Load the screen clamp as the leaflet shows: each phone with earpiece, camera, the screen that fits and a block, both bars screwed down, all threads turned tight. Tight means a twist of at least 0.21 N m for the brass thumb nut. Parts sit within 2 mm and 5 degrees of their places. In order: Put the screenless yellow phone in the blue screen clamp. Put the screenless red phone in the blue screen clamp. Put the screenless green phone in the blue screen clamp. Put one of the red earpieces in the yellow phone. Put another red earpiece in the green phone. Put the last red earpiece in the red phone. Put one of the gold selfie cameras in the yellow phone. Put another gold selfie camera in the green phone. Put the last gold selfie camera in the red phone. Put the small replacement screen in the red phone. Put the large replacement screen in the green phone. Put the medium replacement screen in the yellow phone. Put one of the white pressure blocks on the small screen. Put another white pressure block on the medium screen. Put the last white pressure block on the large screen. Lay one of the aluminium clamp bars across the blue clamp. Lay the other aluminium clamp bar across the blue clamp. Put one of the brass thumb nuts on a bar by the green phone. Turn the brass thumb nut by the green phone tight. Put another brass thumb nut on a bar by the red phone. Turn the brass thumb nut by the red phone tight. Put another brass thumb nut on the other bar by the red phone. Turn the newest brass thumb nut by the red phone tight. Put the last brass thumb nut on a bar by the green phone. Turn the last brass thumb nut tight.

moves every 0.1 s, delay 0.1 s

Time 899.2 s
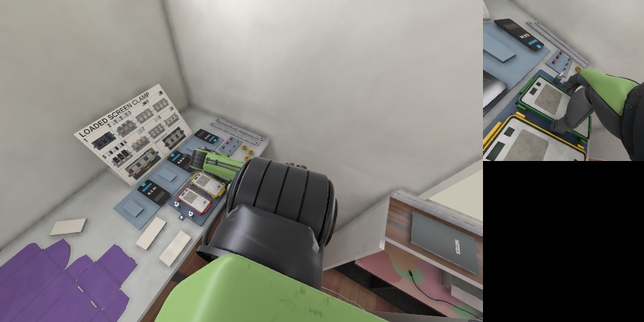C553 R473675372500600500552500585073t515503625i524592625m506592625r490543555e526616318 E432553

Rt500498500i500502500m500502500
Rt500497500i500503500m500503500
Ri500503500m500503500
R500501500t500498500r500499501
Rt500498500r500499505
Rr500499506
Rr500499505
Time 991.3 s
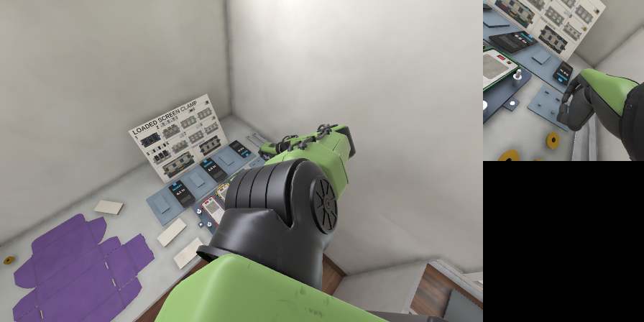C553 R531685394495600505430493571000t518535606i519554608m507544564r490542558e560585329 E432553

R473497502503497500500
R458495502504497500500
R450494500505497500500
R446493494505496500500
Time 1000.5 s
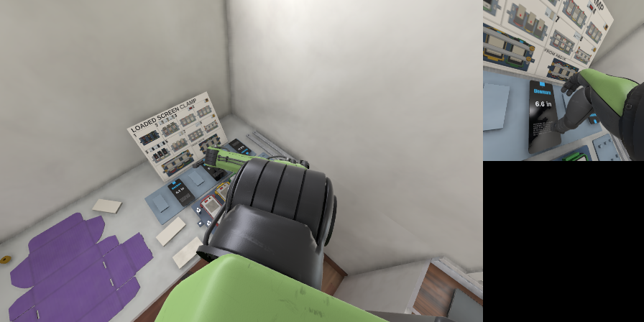C553 R468679388506599511483490598072t515503624i524590625m506590625r490540566e532612322 E432553

R517500536500519500500
R518499534500519500500
R519498531500520501500
R519497529500520501500
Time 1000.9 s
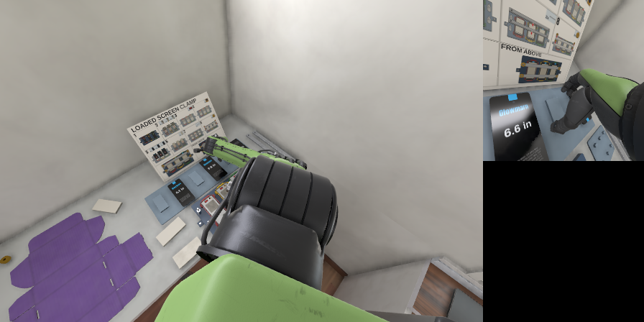C553 R474679403508599508511491599073t515503624i524591625m506591625r490540566e522611326 E432553

R520497526500520501500
R521495525500519502500
R522495522500519502500
R523494520500519503500
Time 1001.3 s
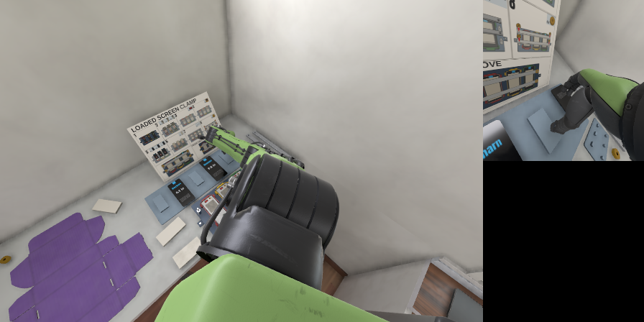C553 R482678414507600505539492592073t515503624i524591625m506591625r490540566e512607331 E432553

R524494517500520503500
R525494514500520503500
R523495510499517503500
R519496506500514502500
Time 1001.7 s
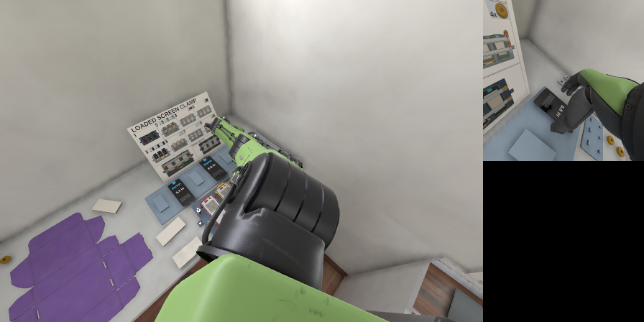C553 R491676420504600503563496578073t515503624i524591625m506591625r490540566e504601336 E432553

R514497503500510502500
R510498500500507501500
R505498500
hold
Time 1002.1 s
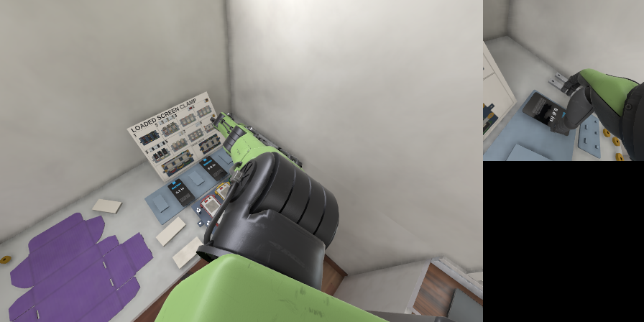C553 R497676422502600502573498569073t515503624i524591625m506591625r490540566e500596339 E432553

R501499500500500500500
hold
hold
R499502499
R499509499e499509500
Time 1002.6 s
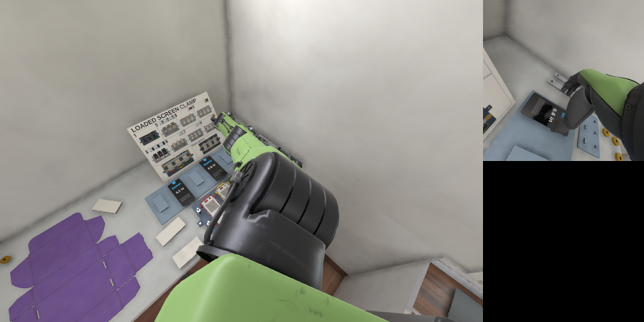C553 R497675422502600502573497568073t515503624i524591625m506591625r490540566e500596340 E432553

R500518499e499517500
R500525500e499522500
R499527501e498523500
R499526501e499523500
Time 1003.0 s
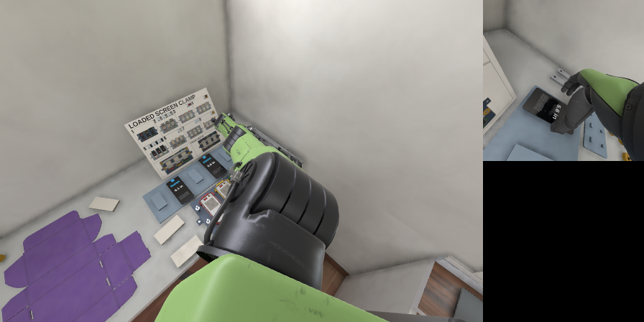C553 R497676421501600502573498568073t515503624i524591625m506591625r490540566e500595339 E432553

R499520501e500523500
R500512501e501517501
hold
hold
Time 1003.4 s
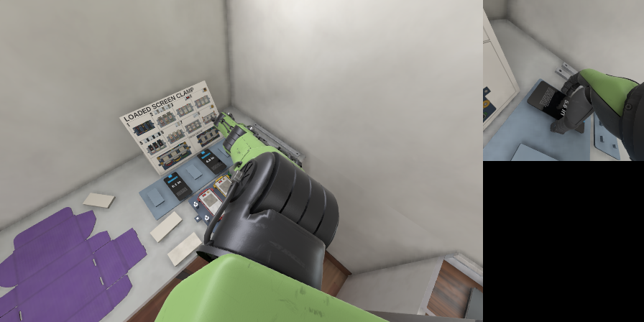C553 R497675422502600502573498568073t515503624i524591625m506591625r490540566e500595339 E432553

hold
hold
hold
Rt500505500i500492500m500495500
Ri500490500
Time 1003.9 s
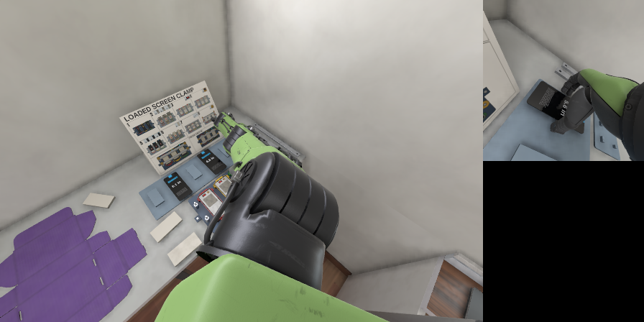C553 R497675422502600502573498568072t515503624i524590625m506591625r490540566e500596340 E432553

Rt500505500i500495500m500495500
Rt500504500i500497500m500495500
Rt500499500i499500500m500495500
Rt500503500i499497500m500499500
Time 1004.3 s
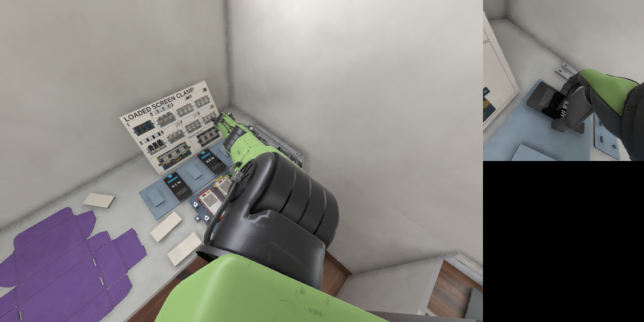C553 R497675422502600502573498568061t515508624i524583625m506584625r490540566e500596340 E432553

Rt500509500i500495500m500499500r500500498
Rt500513500i500494500m500498500r500500497
Rm500497500r500500497
Rt501512499i499492499m500494499r500500497
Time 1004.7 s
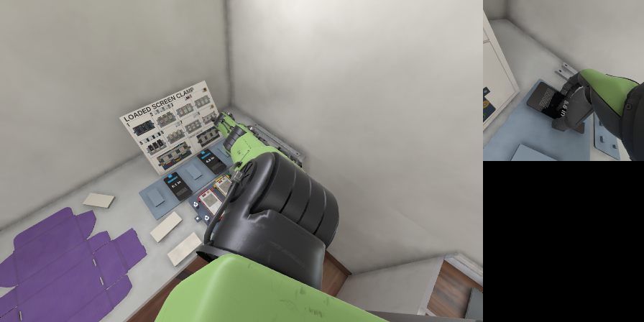C553 R497675422502600502573498568059t515509625i524583626m506584625r490540564e500596340 E432553

Rt501511499r500500497
Rr500500497
Rr500501497
R500497499
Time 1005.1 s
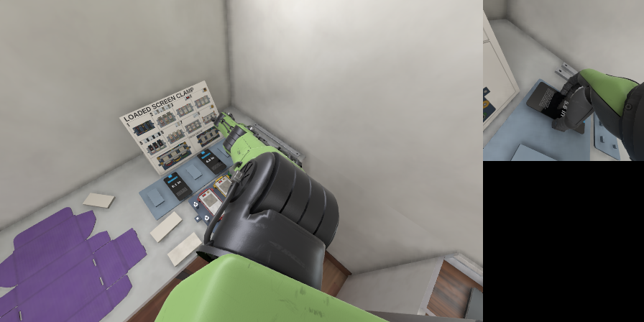C553 R497675422502600502573498568058t515509624i523582625m506582625r490540560e500596340 E432553

R500491499t502513499m500496499r500501498e500491500
R500482499e500483500
R500477499i500494500r500501498e500478500
R500476499e500477500
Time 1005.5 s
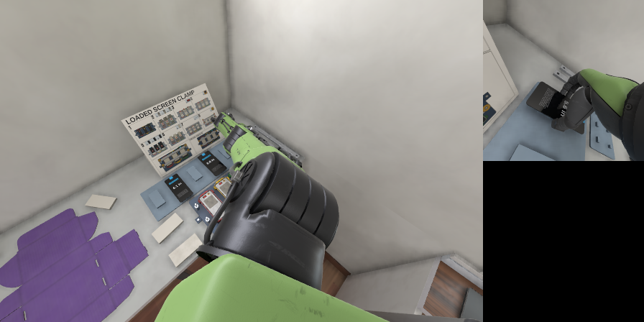C553 R497675422502600502573498568058t516509624i524582625m507583625r490542557e500597339 E432553

R500481499e499481500
R500490500
R500497500
hold
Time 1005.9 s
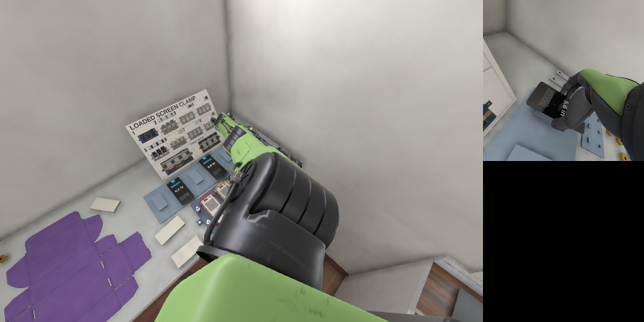C553 R497676422502600502573498568058t516509624i524583626m507583625r490542556e500596340 E432553

hold
hold
R500499502501496499500
R499499506503491498500
R498499508505486498500
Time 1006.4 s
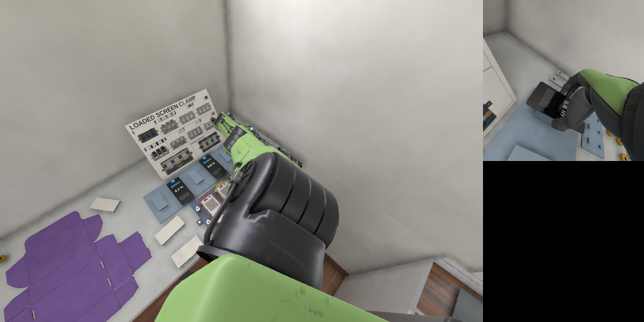C553 R497675422502600502572497570058t516509624i524583626m507583625r490542556e500596339 E432553

R496498508506483497500
R495498505506482497500
R493499502506481497500
R492499498506481498500
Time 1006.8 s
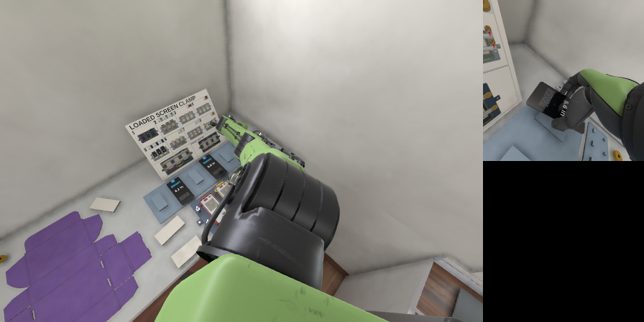C553 R496675425505599511554488583058t516509624i524582626m507583625r490542556e509600337 E432553

R491499496505481498500
R491499494504481497500
R491499492504481497500t500511500i499492500r500501499
R491499490503481498500
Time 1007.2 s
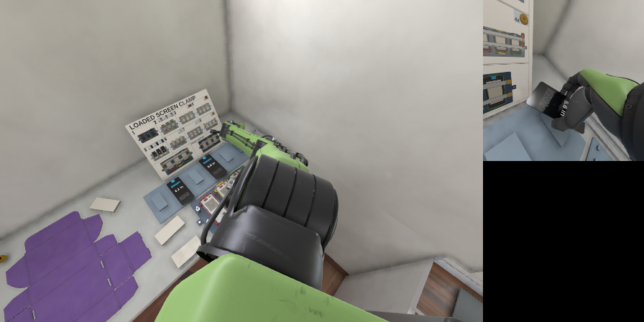C553 R492674424505598519529481594058t516509624i524582626m507583625r490542556e520603334 E432553

R491499488503480498500
R491499486503480498500
R491499484502481498500
R491499482502481498500
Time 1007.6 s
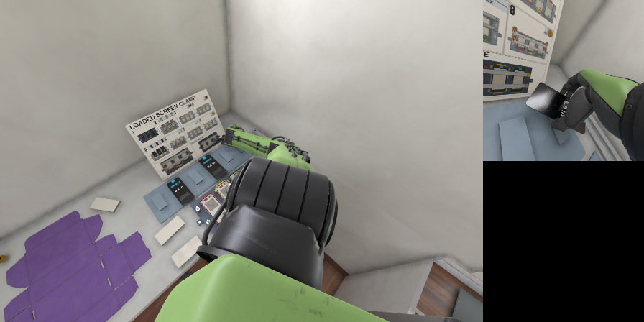C553 R489673420502597524501475597059t515509625i524582626m507583625r490543555e531602332 E432553

R491498481501480498500
R492497479501480497500
R492497477501481497500
R493497477500481498500
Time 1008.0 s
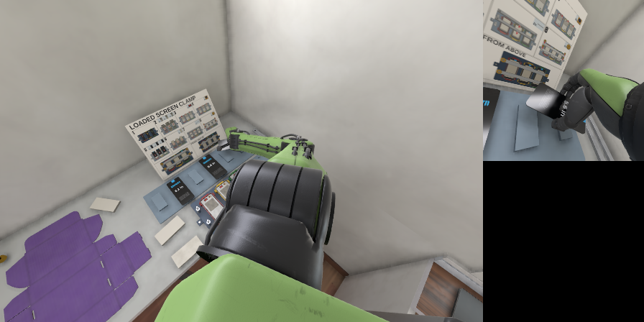C553 R485672412499596527474474593059t515509625i524582626m507583625r490543555e541599332 E432553

R493497476500480498500
R494496475500480497500
R494495474500481497500
R494495473499481497500
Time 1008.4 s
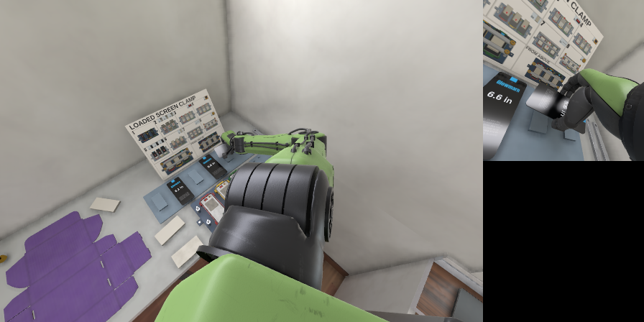C553 R482671403495596526448475582059t515509625i524582626m507583625r490543555e548592332 E432553

R494495473499480497500
R494495472499480496500t502512499i499493499m500496500
R494494472499481496500
R494493472498481496500
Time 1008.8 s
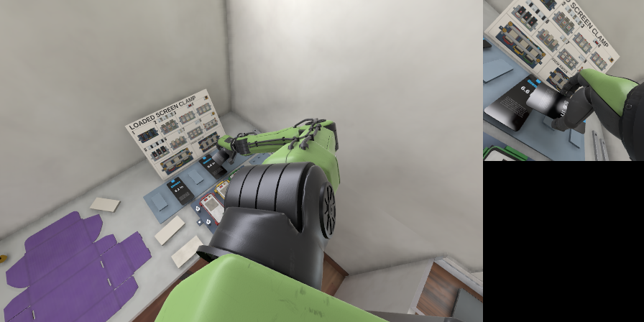C553 R479669392493597524426479564058t515509625i524582626m507583625r490543555e552584335 E432553

R494493471498481496500
R494494471498480496500
R494494472498480496500
R494493472498481496500
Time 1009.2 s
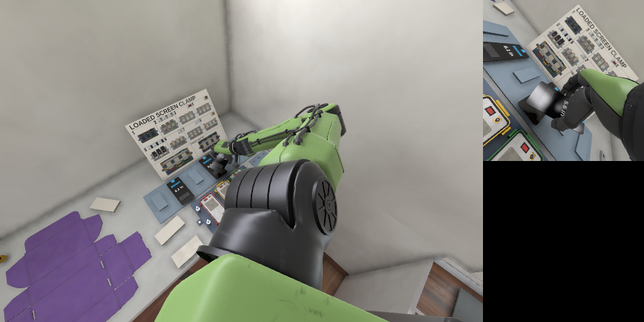C553 R476667380492598520411484542058t516509624i523582625m507583625r490543555e553575339 E432553

R493493471498481496500
R493493470498481497500t500512499
R493493471498481497500
R493493471498480496500
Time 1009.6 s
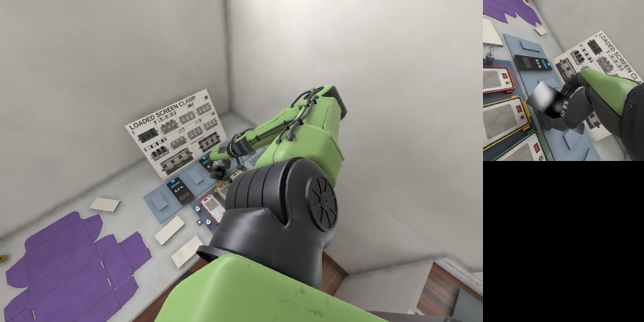C553 R474664368492598516402490516058t516509624i523582625m507583625r490543555e550567343 E432553

R493493471498480496500
R493493470497481497500
R494492470497481497500
R495492470498481497500
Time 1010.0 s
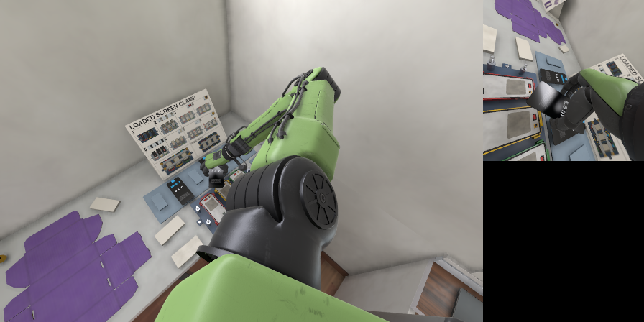C553 R471661356493599511401495488058t516509624i523582625m507583625r490543555e543558348 E432553

R495492470498480497500
R496492470497480498500
R497492470496481498500
R498492469496481497500
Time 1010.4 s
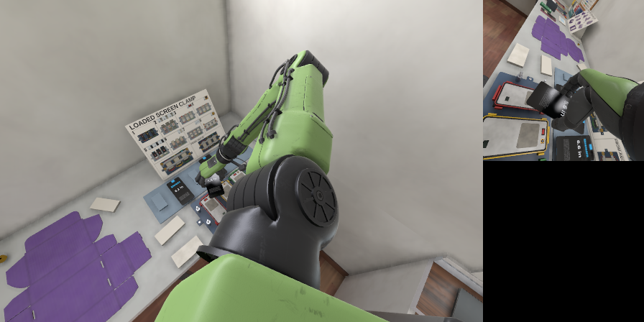C553 R469658343495600507408498461058t516509624i523582625m507583625r490543555e534551352 E432553

R499492469496481497500
R500493474497484498500
R501495480497488499500
R501496487498492499500
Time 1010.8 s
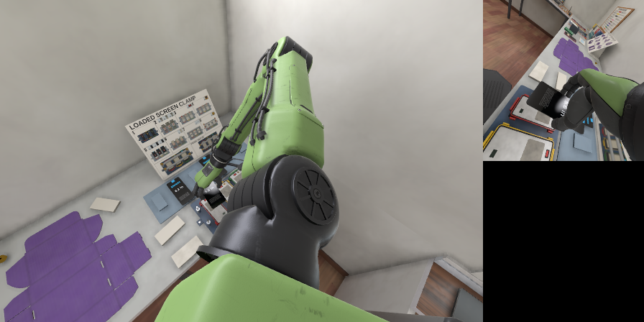C553 R469655331497600501421498439058t516509624i523582625m507583625r490543555e524546354 E432553

R501498492498495499500
R501499496
Rt499512499
hold
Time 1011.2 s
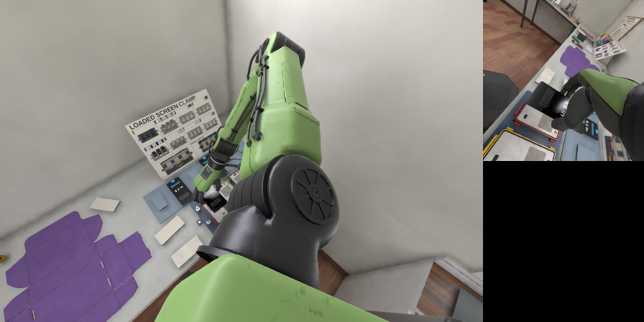C553 R469654327498600498426497433058t516509624i523582625m507583625r490543555e521544355 E432553

hold
hold
R500500500501500500500
Rt502512499
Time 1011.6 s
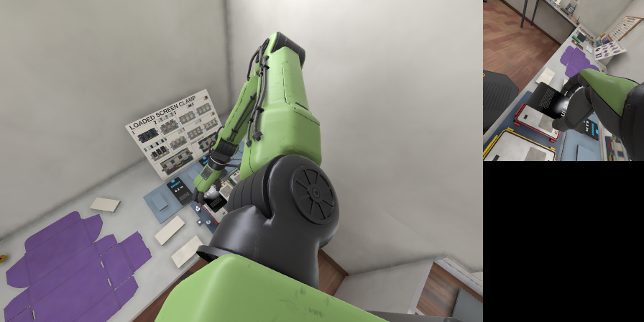C553 R469654327498600498426497433058t514509624i523582625m507583625r490543555e521544355 E432553

R500500499
hold
R500500500
hold
R500500500
hold
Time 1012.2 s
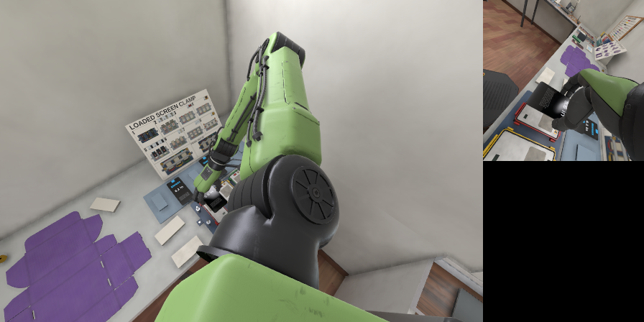C553 R469655327498600499426498433058t515509624i523582625m507583625r490543555e521544355 E432553

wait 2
R500502500
R500509500e499509500
R500518500e499517500
R499524500e499522500
R499526500e499524500
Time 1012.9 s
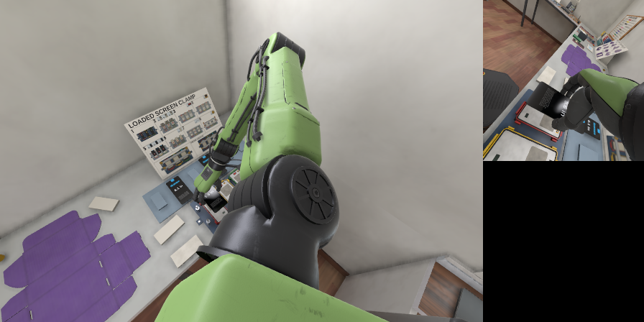C553 R469655327498600499426498433058t515509624i523582625m507583625r490543555e521544355 E432553

R499524499e499523500
R499518499e499518500
hold
hold
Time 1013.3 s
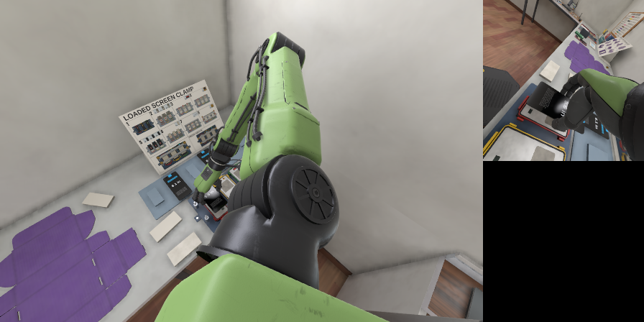C553 R469655327498600499426498433058t515509624i523582625m507583625r490543555e521544354 E432553

hold
hold
hold
R501501500500499500500
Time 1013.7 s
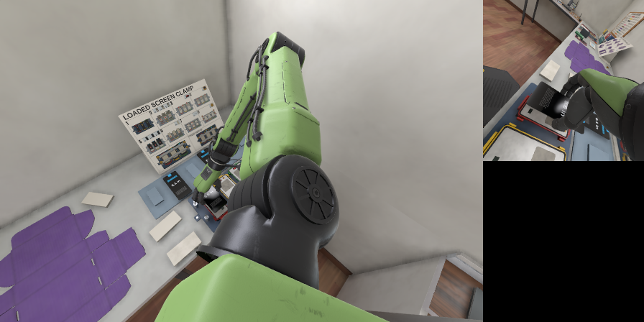C553 R469655327498600499426498433058t515509624i523582625m507583625r490543555e521544355 E432553

R502502500
R501501500500499500500
hold
hold
R500500500
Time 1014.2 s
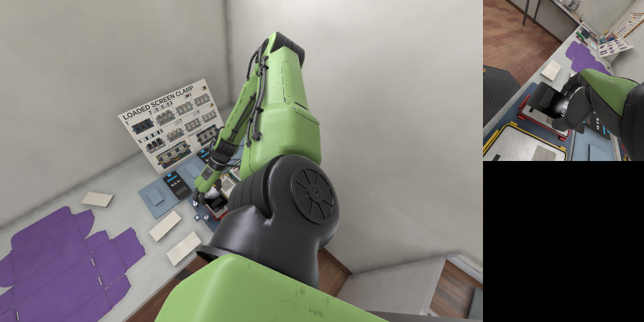C553 R470655327498600499427498432058t515509624i523582625m507583625r490543555e520544355 E432553

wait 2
R500502500
R500509500e500509500
R500517500e500517500
R500524500e500522500
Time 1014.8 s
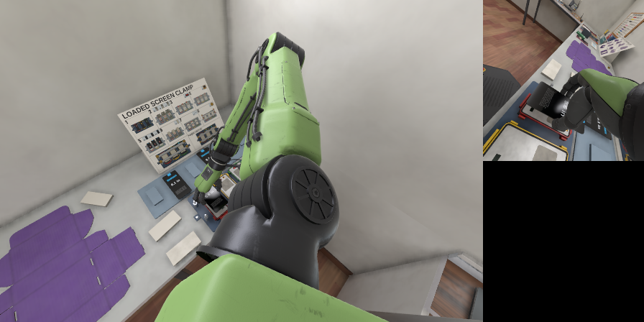C553 R470655327498600499427498432058t515509624i523582625m507583625r490543555e521543355 E432553

R499526500e500524500
R499524500e499523500
R499518499e499518500
hold
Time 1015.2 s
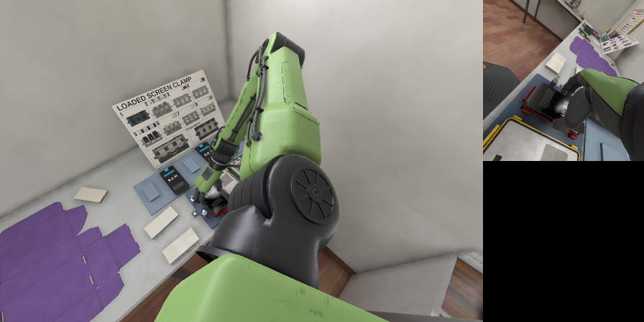C553 R470655327499600499427498432058t515509624i523582625m507583625r490543555e521543355 E432553

Rt502512500m499495499
R500499500
hold
hold
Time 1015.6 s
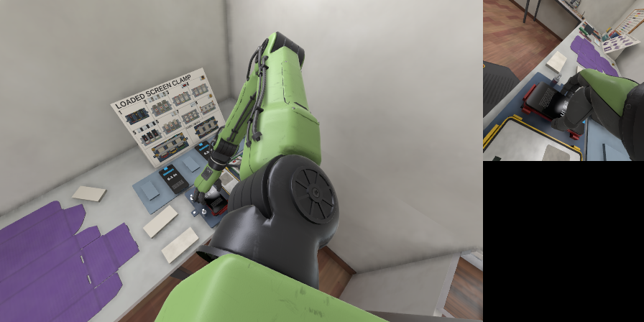C553 R470655327498600499427498432058t516509624i523582625m506582625r490543555e520544355 E432553

Rt500506500i500496500m500498500
Rt499500500i501500500m501500500
Rt500499500i500502500m500502500
Rt500498500i500503500m500503500
Rt500497500i499504500m500504500
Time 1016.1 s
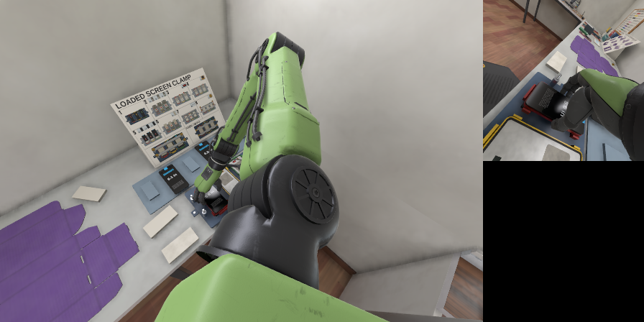C553 R470655327498600499427498432061t516507625i524583625m506584625r490543555e521544355 E432553

Rt500495500i500506500m500506500r500499503
Rt500497500r500499505
Rr500499505
Rt499500500r500499505
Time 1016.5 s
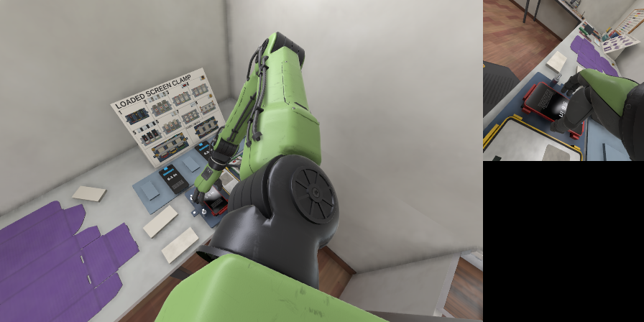C553 R470655327498600499427498432071t516503625i523589626m506590625r490542558e521544355 E432553

Rr500499505
Rr500499504
Rr500499503
hold
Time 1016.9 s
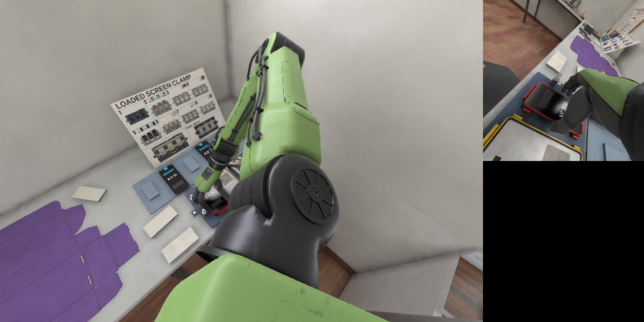C553 R470655327498600499427498432072t515503625i523590626m506590625r490541564e521544355 E432553

hold
R500498500
R500492500e500492500
R500483500e499483500
R500476499e499477500
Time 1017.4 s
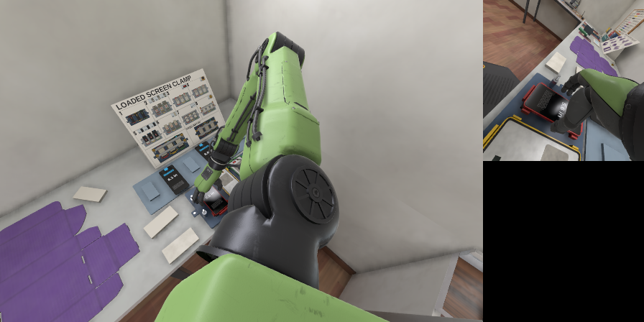C553 R470655327498600499427498432072t515503625i523590626m506590625r490540566e520545354 E432553

R501476499e500476500
R501481500e500481500
R501489500e500489500
hold
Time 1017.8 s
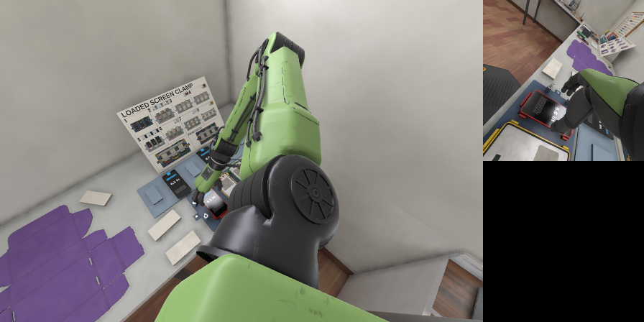C553 R470655327498600499427498432072t515503625i523590626m506590625r490540566e520545355 E432553

hold
R494497511499499501500t500498500i500503500m500502500
R489491523498499501500t500495500i500506500m500506500
R485486536498499501500m500505500
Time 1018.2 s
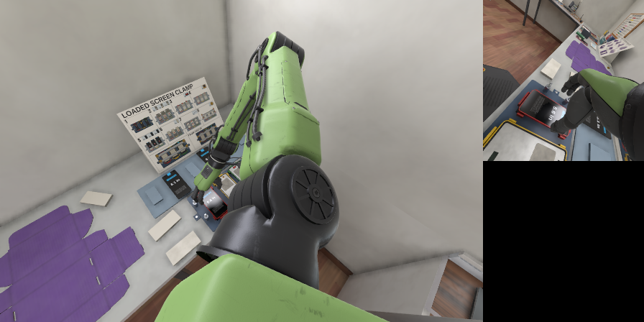C553 R468654330498600498428497431075t515502625i524592626m506592625r490540566e520544355 E432553

R485482543498498501500
R487480548
R491479548
R494477548
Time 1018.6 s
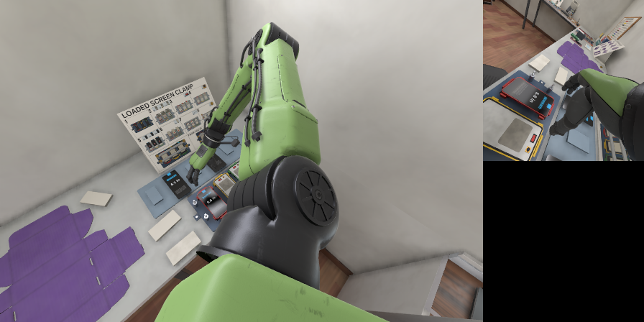C553 R463647348497600495429494430083t515498625i524596626m506596625r490540566e516540355 E432553

R495475547500500499500
R496471545
R497469543501501499500
R499467542
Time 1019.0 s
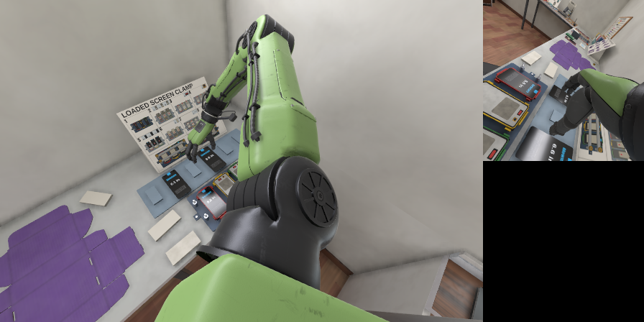C553 R461635367497600495429494430083t515498625i524596626m506596625r490540566e513537354 E432553

R501467539502502499500
R502471532502502499500
R502477524502502499500
R501485516502501499500
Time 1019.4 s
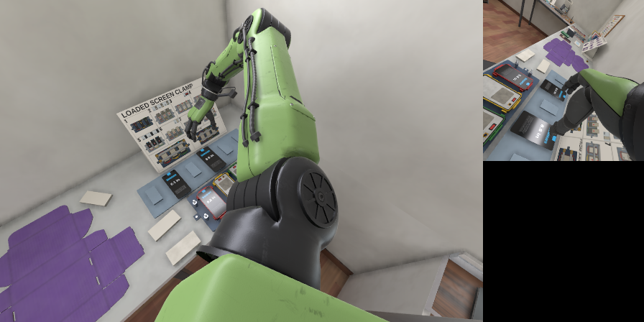C553 R462622382498600497427496432083t515498625i524596626m506596625r490540566e511534354 E432553

R501491510
R501496504
hold
R500500500
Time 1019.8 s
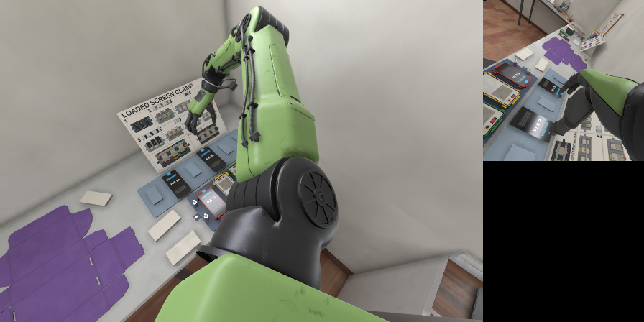C553 R462619385499600498427498432083t515498625i524596626m506596625r490540566e510534354 E432553

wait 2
R500503500
R500509500e500508500
R500516500e500516500
R500522500e500522500
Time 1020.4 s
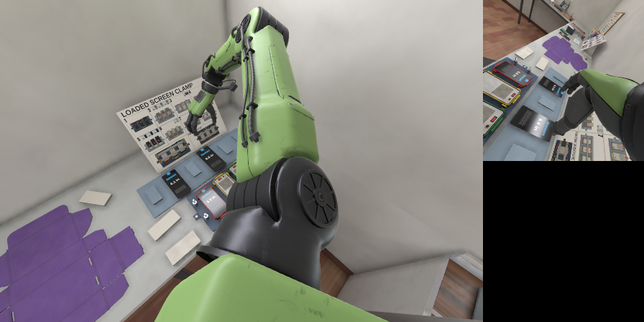C553 R462620385499600499427498432083t515498625i524596626m506596625r490540566e510533354 E432553

R499527500e500523500
R499528500e500524500
R500526500e500524500
R500525501e500524500
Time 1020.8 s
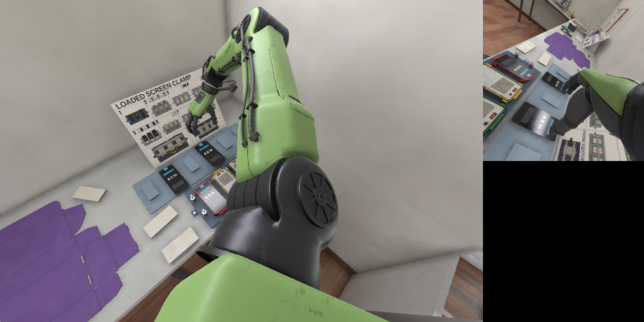C553 R462621385499600499427499432083t515498625i524596626m506596625r490540566e510533354 E432553

R499524501e500523500
R499524500e500523500
R499524500e500523500
R499524500e500523500
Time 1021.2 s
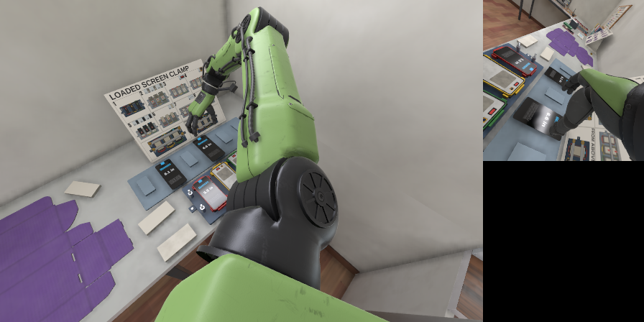C553 R462621385499600499427499432083t515498625i524596626m506596625r490540566e510533354 E432553

R499524501e500523500
R499524501e500523500
R500523501e500523500
R500519500e500522500
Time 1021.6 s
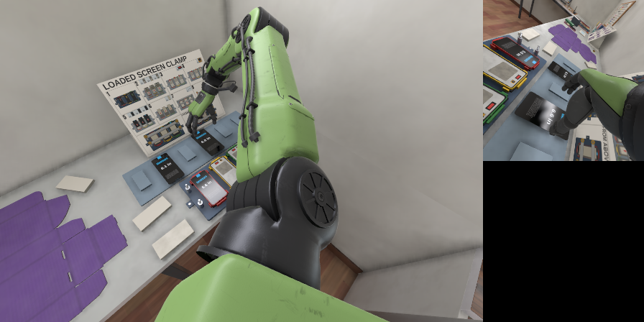C553 R462621385499600499426499432083t515498625i524596626m506596625r490540566e510533354 E432553

R499512500e500516500
R499505500
hold
hold
